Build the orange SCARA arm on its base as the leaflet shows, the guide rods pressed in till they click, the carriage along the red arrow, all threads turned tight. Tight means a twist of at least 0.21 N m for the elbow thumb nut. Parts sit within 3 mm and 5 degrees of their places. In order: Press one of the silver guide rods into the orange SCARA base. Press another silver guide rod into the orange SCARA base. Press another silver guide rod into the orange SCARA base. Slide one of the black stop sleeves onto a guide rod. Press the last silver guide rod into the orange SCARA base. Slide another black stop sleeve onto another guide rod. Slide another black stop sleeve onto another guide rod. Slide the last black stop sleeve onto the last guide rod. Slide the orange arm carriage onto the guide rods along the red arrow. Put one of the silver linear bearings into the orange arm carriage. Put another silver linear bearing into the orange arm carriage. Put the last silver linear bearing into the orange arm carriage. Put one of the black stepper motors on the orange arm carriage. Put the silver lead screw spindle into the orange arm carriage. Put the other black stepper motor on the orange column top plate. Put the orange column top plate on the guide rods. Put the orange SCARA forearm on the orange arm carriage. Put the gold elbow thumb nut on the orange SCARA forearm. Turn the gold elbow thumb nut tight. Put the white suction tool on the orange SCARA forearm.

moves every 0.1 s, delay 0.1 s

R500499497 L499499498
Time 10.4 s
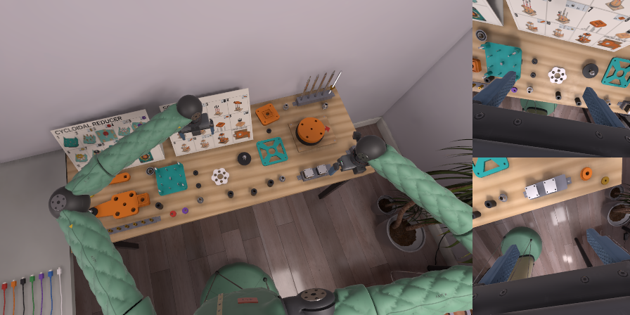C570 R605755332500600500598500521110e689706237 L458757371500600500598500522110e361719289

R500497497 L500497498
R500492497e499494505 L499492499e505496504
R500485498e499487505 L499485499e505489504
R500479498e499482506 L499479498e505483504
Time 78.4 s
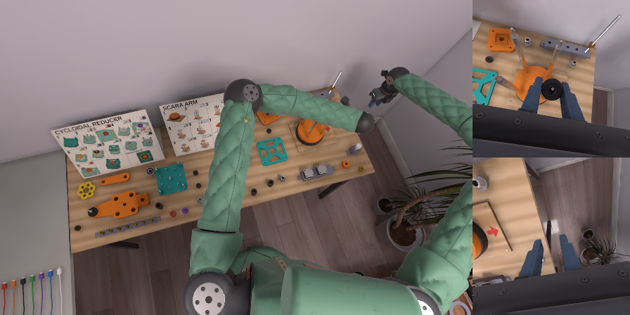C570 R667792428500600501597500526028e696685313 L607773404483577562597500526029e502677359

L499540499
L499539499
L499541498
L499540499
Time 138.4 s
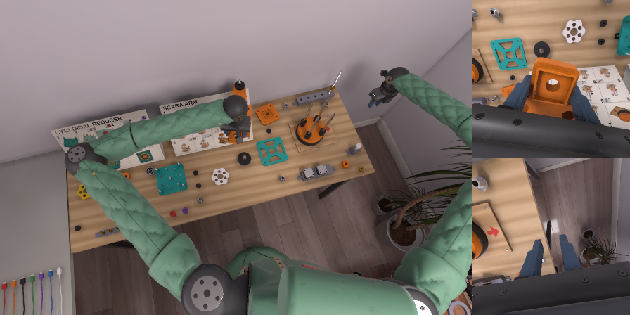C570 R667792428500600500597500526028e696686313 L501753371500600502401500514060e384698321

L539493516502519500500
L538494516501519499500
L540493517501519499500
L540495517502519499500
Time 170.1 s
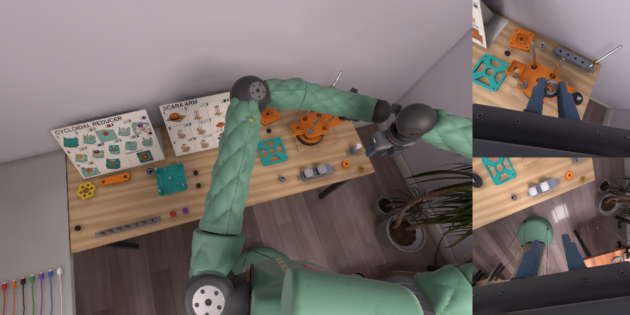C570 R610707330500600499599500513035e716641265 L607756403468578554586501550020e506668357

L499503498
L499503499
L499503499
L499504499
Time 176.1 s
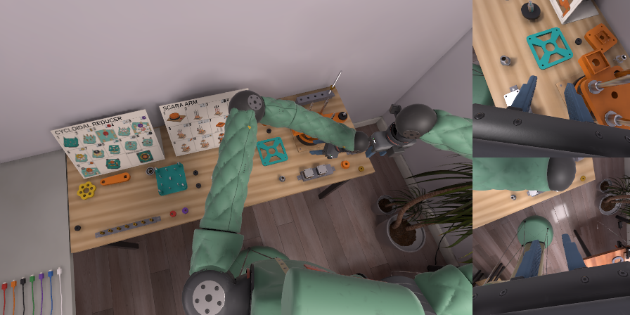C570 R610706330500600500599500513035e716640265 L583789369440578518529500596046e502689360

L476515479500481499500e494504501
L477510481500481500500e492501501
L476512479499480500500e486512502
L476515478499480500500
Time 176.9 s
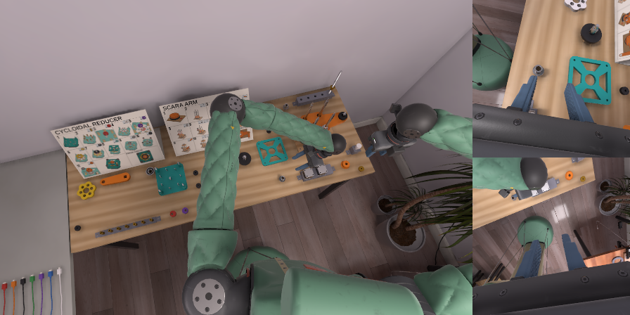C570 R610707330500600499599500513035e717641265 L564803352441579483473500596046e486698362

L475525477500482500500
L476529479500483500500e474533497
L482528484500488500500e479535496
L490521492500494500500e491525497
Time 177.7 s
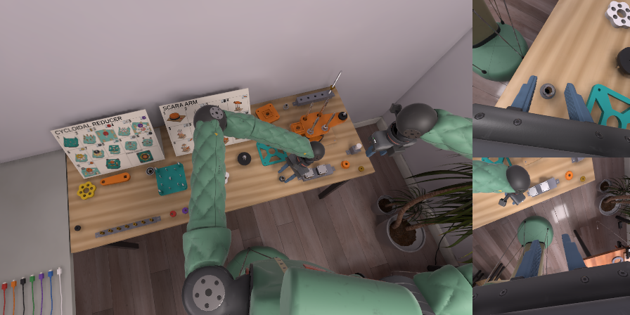C570 R611707330500600499599500513035e717642264 L554818343446579469450500587046e473712360

hold
L499499499
L500501499
L500507500
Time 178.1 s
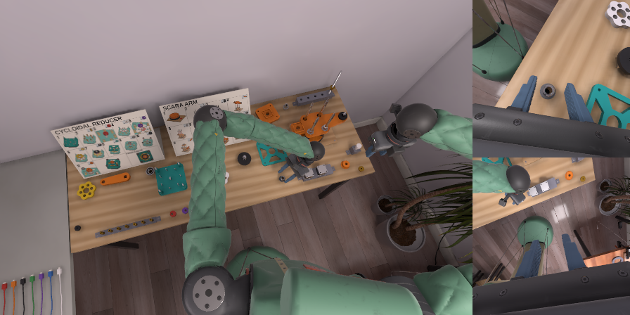C570 R610707330500600499599500513035e717642264 L554818343447579469450500587046e473712360

L500511500500500499500
L500513499
L499512499
L499510499
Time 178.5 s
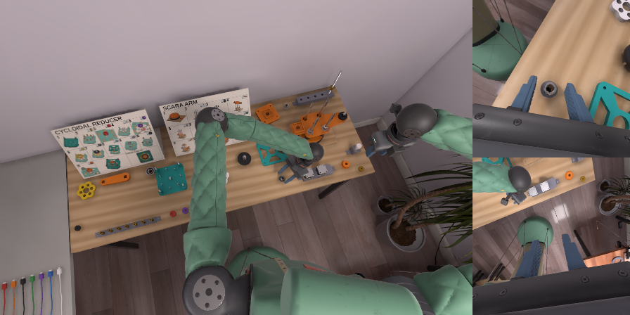C570 R610707330500600499599500513035e717642264 L554824343447579469450501587046e474716360

L499506499
L499502499
hold
L499499499501500500460
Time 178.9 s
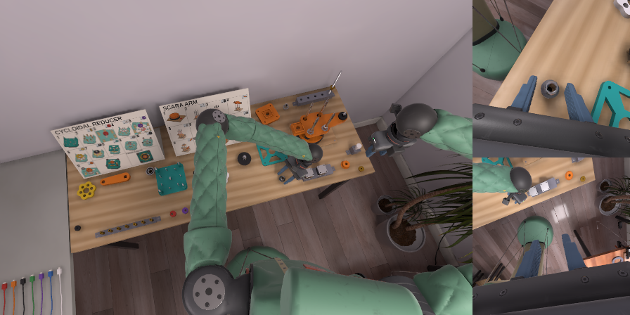C570 R610707330500600499599500513035e717642264 L554826343447579469450501587046e475717360

L499499499501500500460
L499498499500500500460
L499498499500500500460
L499499499500500500479
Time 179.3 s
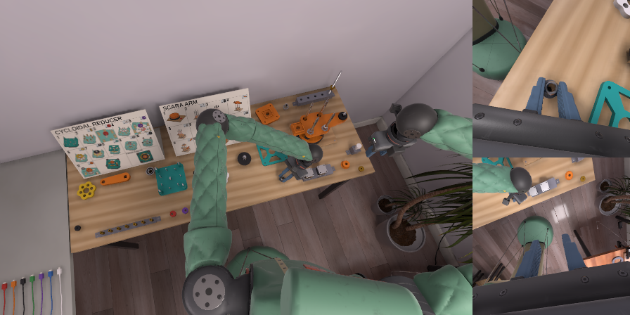C570 R610707330500600499599500513035e717642264 L554826343447579469450500587020e475717360

hold
hold
hold
L499489499
L499477500
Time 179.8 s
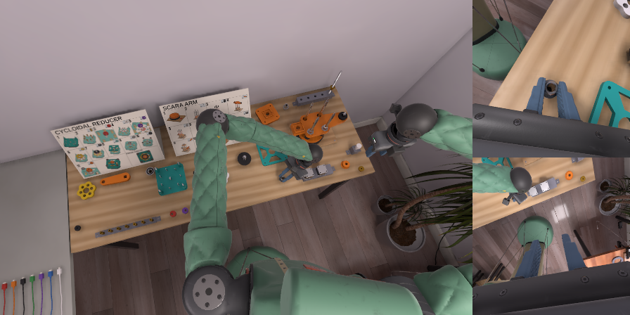C570 R610707330500600499599500513035e717642264 L554825343447579469450500587020e474716360

L500463501
L501453500500499500500
L502446502500498500500
L502443505499497500500e494471502
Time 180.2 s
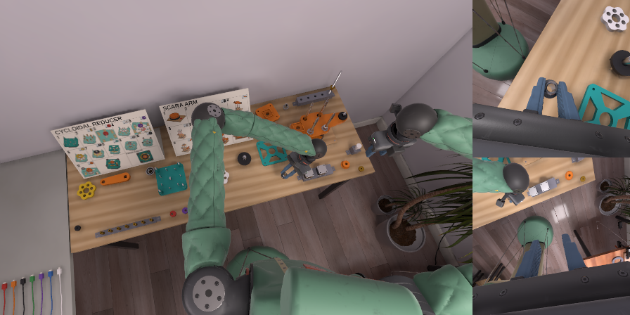C570 R610707330500600499599500513035e717642264 L555807344448579469449500586020e471705361

L504443508499495500500e497470502
Re499503504 L507444511500494500500
L510448515500491501500
R498497499 L512446520500489500500
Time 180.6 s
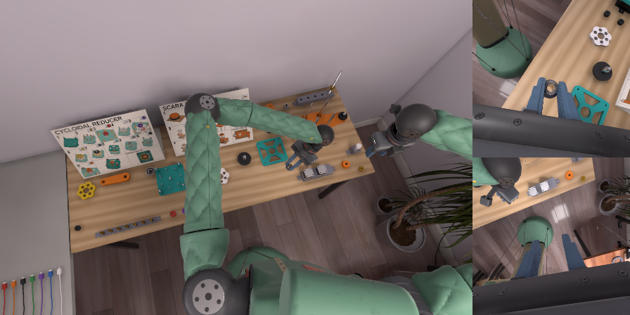C570 R610706330500600499599500513035e717641264 L559781350451579463440500580020e468690361

L514455523499486500500
L517457528500483500500
L519465529500481500500
L519471529500481500500
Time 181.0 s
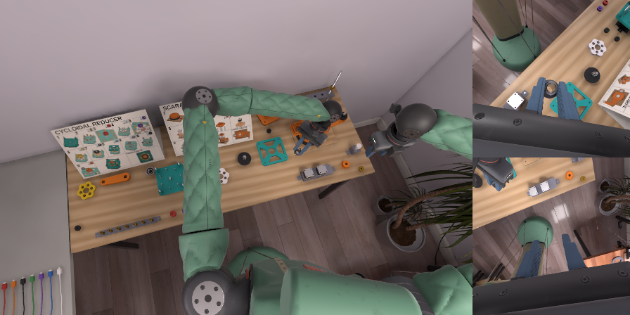C570 R610707330500600499599500513035e717642264 L565766360460579454424500565020e468684361

L518477528500481500500
L518481527500481500500
L518484527500481500500
L518487526500481500500
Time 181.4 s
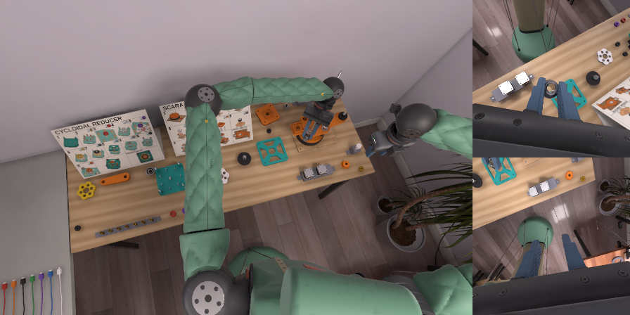C570 R610707330500600499599500513035e717642264 L573758373474579444409500542020e471683361

L518488527501480500500
L517489527501481500500
L517490527500481500500
L518491527500481499500
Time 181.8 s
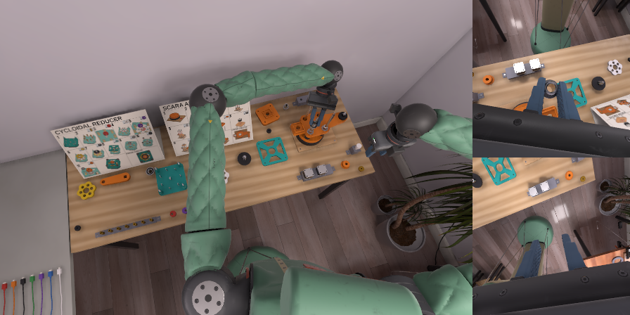C570 R610707330500600499599500513035e717642264 L581754385491579439401500515020e475684361

L518492528501481499500
L519492529501480500500
L519494529500481500500
L519494530500481500500
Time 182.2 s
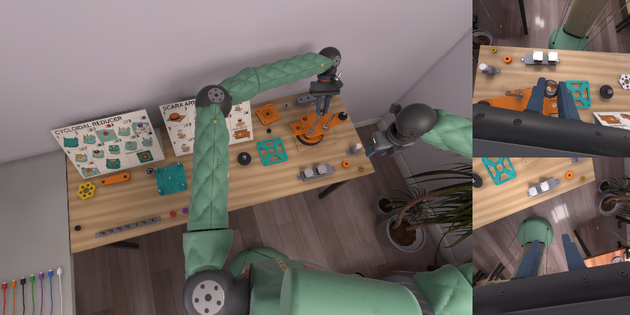C570 R610707330500600499599500513035e717642264 L591751399510579439401500483020e480686362

L520495532501481500500
L520496533501480500500
L521499534500481499500
L518503532500483499500
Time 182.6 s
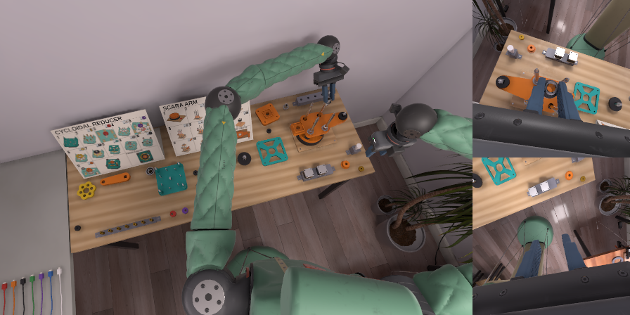C570 R610707330500600499599500513035e717642264 L599750412525579444408500460020e488688361

L513508522501489500500
L506510511501494500500
L502507502
hold
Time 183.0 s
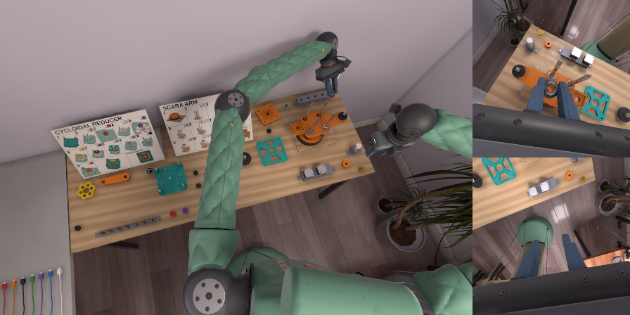C570 R610707330500600499599500513035e717642264 L603754419531579447413500450020e493691361

hold
hold
L498499499
L499501499
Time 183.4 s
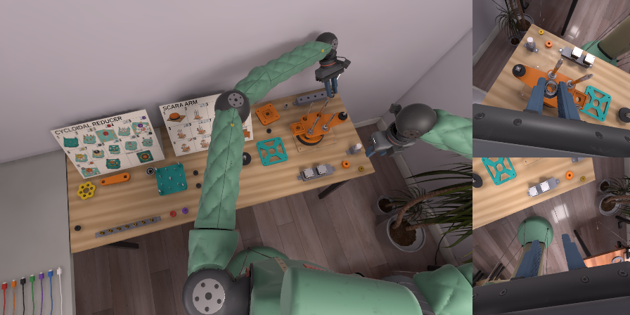C570 R610707330500600499599500513035e717642264 L603754419531579447413500450020e493692361

L499503499
L499504499
L499504499
L499503498
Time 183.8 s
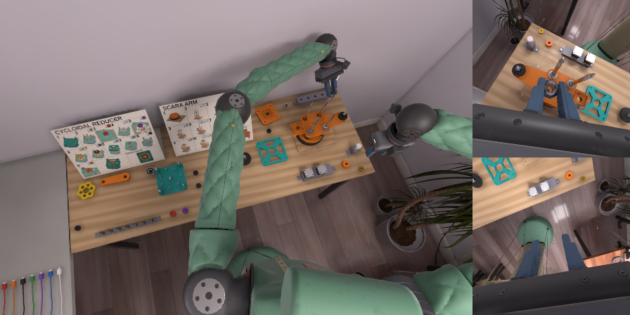C570 R610707330500600499599500513035e717642264 L603757419531579447413500450020e494693361

L498503498e516508498
L498503499e516506497
L499503499
L499504499
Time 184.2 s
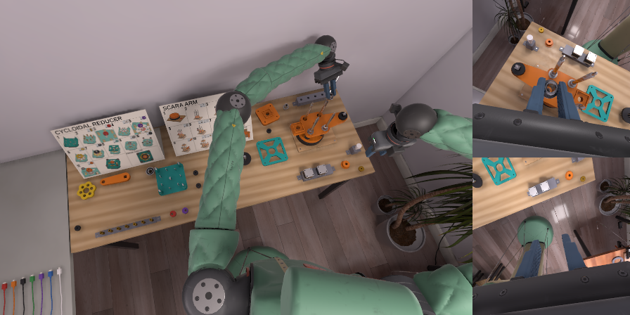C570 R610707330500600499599500513035e717641264 L603759419531579447413500450020e494693361

L498504498
L498504498
L499503499
L499504499
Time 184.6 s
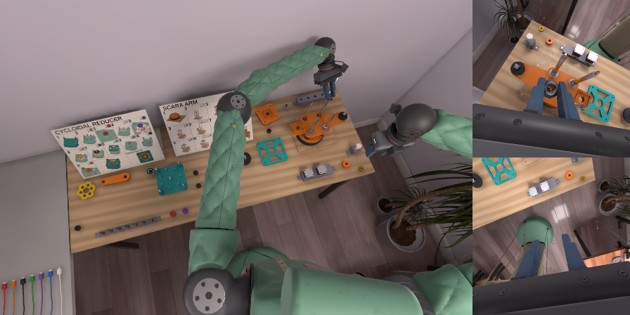C570 R610707330500600499599500513035e717641264 L603761419531579447413500450020e495694361

L499504498
L498504498
L498503498
hold
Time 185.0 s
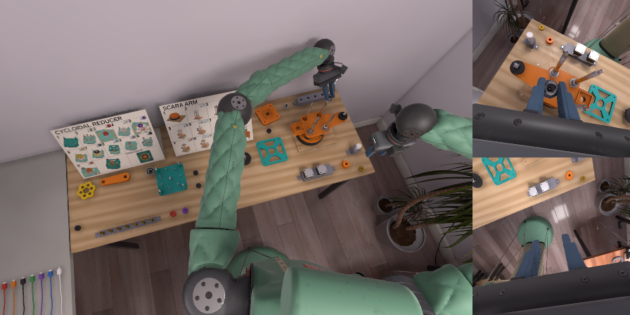C570 R610707330500600499599500513035e717641264 L603763419531579447413500450020e495695361

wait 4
L498498498
hold
hold
L498507498
L498518498
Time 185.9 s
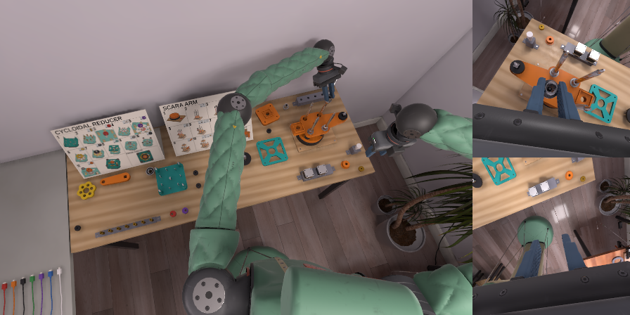C570 R610707330500600499599500513035e717641264 L603764419531579447413500450020e495696361

L498529498
L498536498
L498540498
L498539498
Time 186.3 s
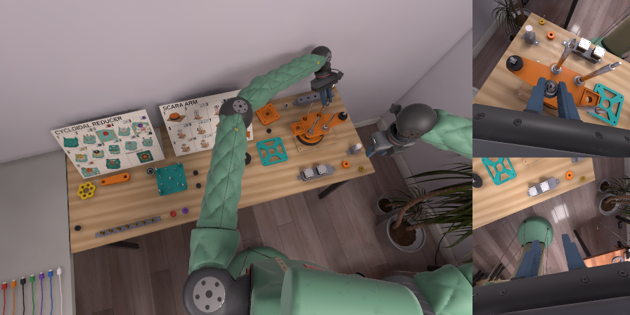C570 R610707330500600499599500513035e717641264 L603777419531579447413500450020e497705360

L498537497
L498532498
L498523497
L498514497
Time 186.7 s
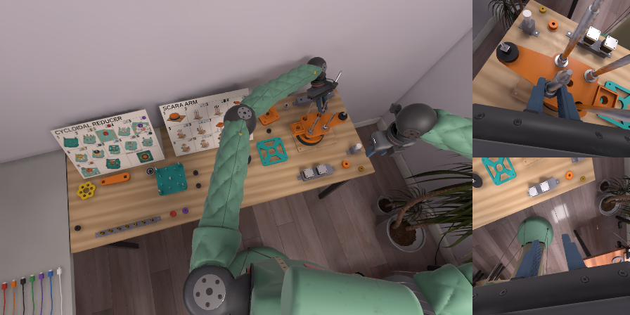C570 R610707330500600499599500513035e717641264 L603792419531579447413500450020e500713359

L498510498
L498510498
L498510497
L498509497
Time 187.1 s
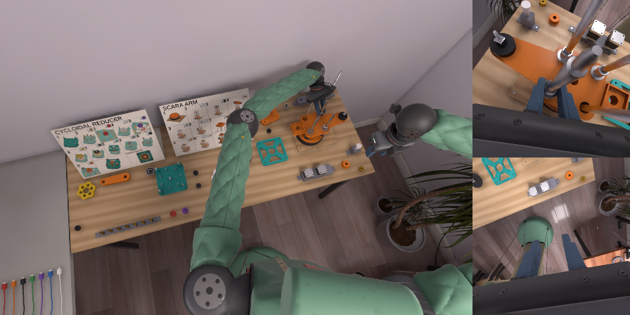C570 R610707330500600499599500513035e717641264 L603797419531579447413500450020e502716358

L498506497
hold
hold
hold
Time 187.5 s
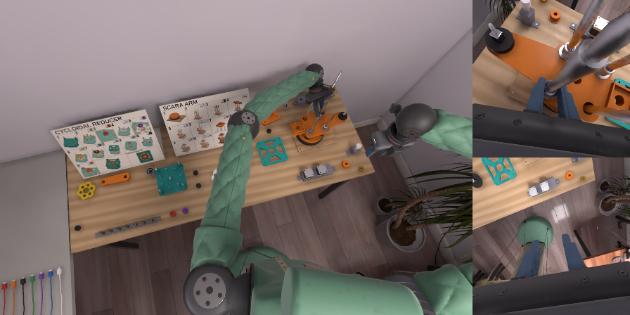C570 R610707330500600499599500513035e717641264 L603799419531579447413501450020e503717358

L498498497500500500515
hold
hold
L498498498
L497494502
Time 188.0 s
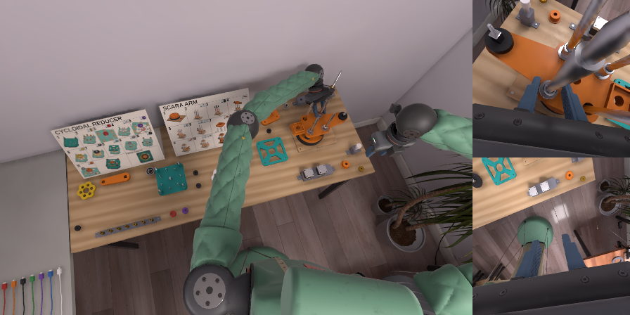C570 R610707330500600499599500513035e717641264 L603799419531579447413501450035e502717358

L494487506
L491479511
L488472516
L487470516501499501500
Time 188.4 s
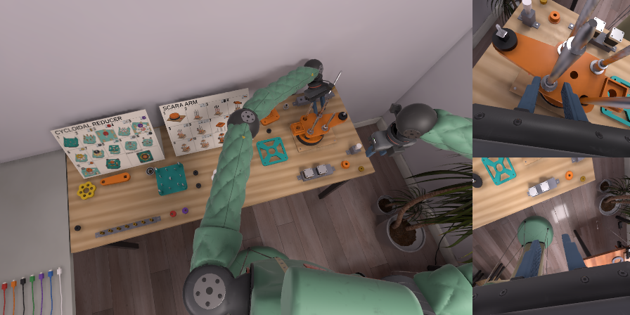C570 R610707330500600499599500513035e717641264 L600792424531579447413500450035e503714358

L488472512502497501500
L486483510504494503511
L482496512507489505500
L480507514510486507500
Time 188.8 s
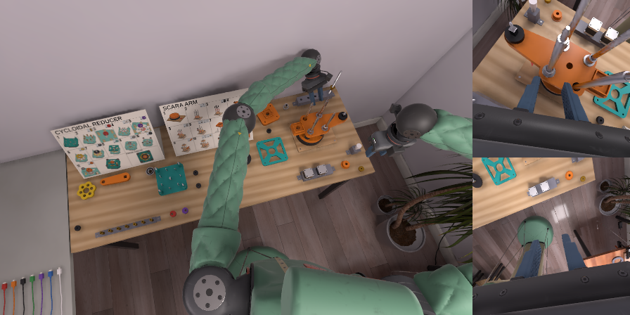C570 R610707330500600499599500513035e717641264 L595785429532583455418500442046e496707360

L478513514510485508500
L480514513509486508500e496496500
L481516512509485508500e498495500
L481516512509485509500
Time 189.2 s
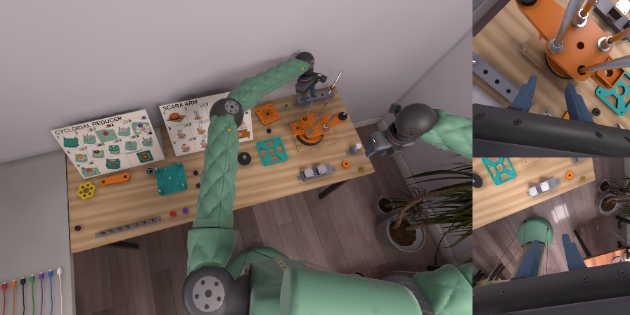C570 R610707330500600499599500513035e717642264 L586792435529592473433500426046e487701361

L480516512508485510500
L479517512508486510500
L479518512507486510500
L478520512506485511500
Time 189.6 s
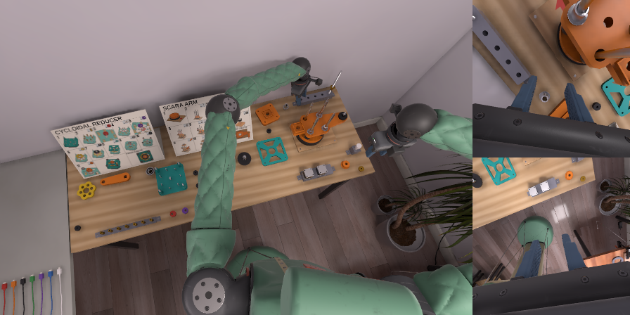C570 R610707330500600499599500513035e717642264 L578800441520597489450500414046e485697362

L478522511506485512500
L478524511506486512500
L478527511504487511500
L481527509503489508500e520535496
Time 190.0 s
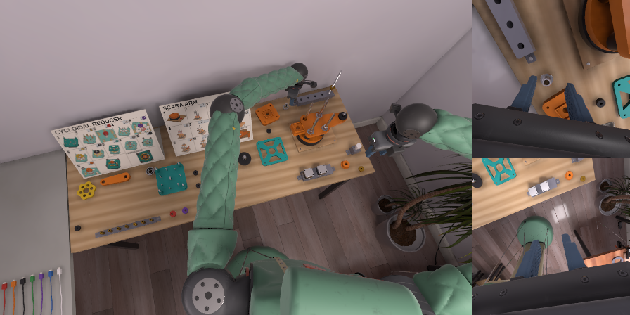C570 R610707330500600499599500513035e717642264 L570811446505600498469500405046e490699361

L488523504502494505500e516537496
L493514501
L497506499501499501500
hold
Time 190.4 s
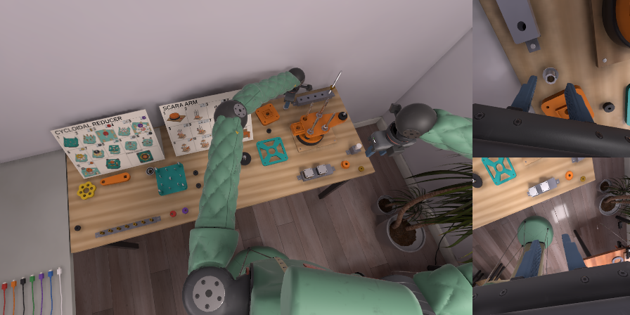C570 R610707331500600499599500513035e717641264 L566819448500600500474500403046e492706361

hold
hold
hold
hold
hold
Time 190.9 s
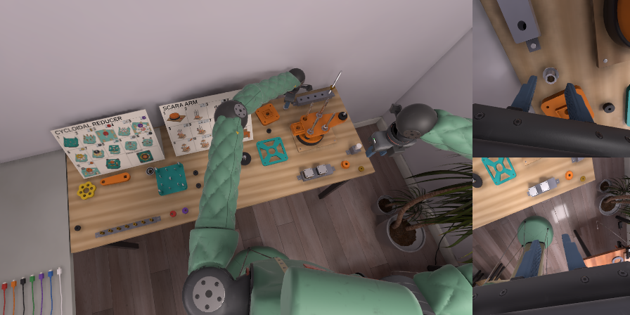C570 R610707330500600499599500513035e717642264 L567818448500600500475500403046e492705361

L499498499
hold
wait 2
L499504499500501500500
L499510499
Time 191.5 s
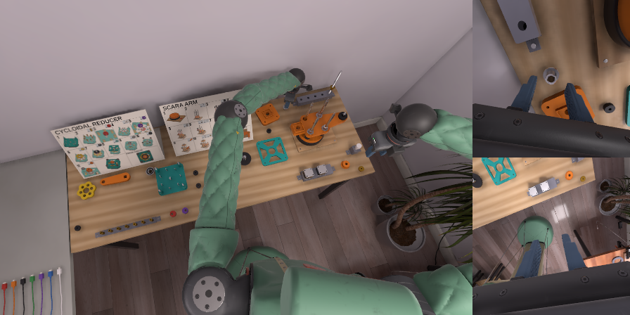C570 R610707330500600499599500513035e717642264 L567819448500600500474500403046e492706361

L499513499
L499512499500500499500
L499509498
L498507498
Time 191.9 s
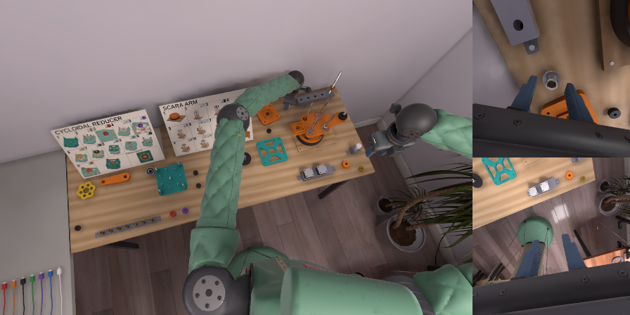C570 R610707330500600499599500513035e717642264 L567825448500600500474500404046e494711360

L499503498
hold
hold
L499498499500500500460
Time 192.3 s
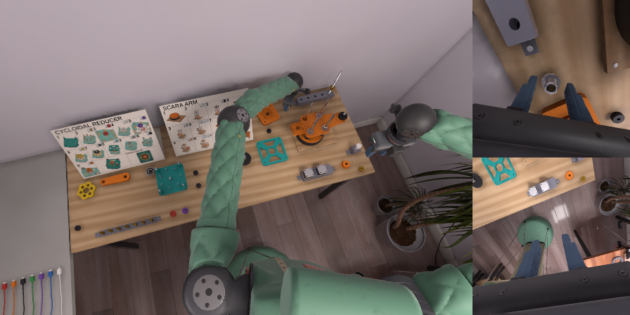C570 R610707330500600499599500513035e717642264 L567826448500600500474500404046e494712360

L499498499500500500460
L499498499500500500460
L499498499500500500464
hold
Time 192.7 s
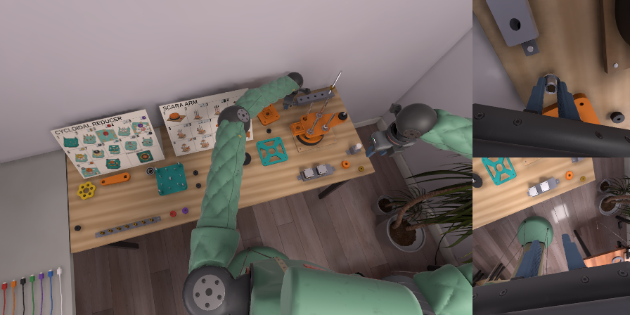C570 R610707330500600499599500513035e717642264 L567826448500600500474500404020e494712360

hold
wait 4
L499489498
L499479498
L499464498
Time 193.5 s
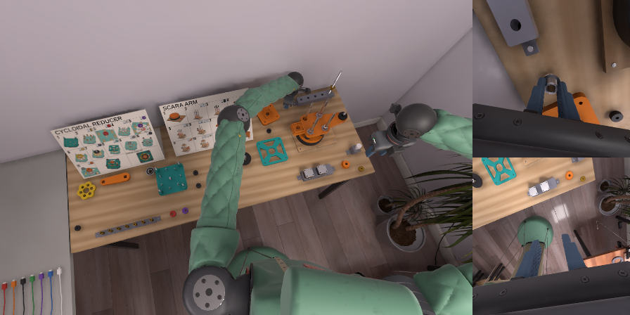C570 R610707331500600499599500513035e717642264 L567823448500600500474500404020e493709360

L500455496
L501447494
L504446490500500500500
L505446487
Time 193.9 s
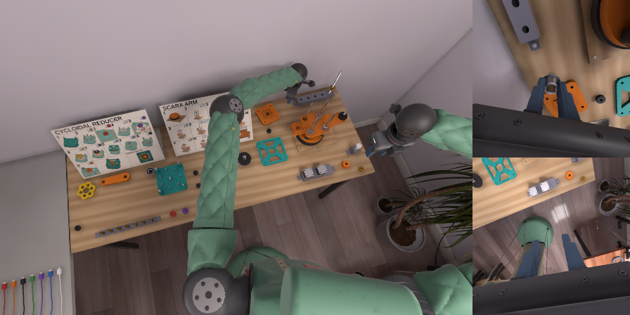C570 R610707330500600499599500513035e717642264 L568803446500600500474500404020e487694362

L506448485
L508449483
L508450481
L509450479e503472497
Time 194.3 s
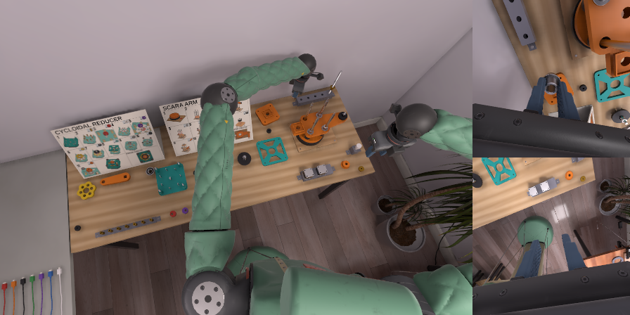C570 R610707330500600499599500513035e717642264 L571782439500600500474500403020e482678361

L510451477
L512453476
L513454474
L513456471
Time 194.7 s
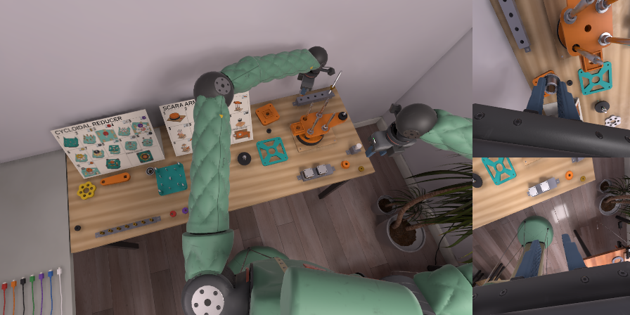C570 R610707330500600499599500513035e717641264 L577763430500600500474500404020e480663358

L514459469
L515471468
L515486470
L509502480
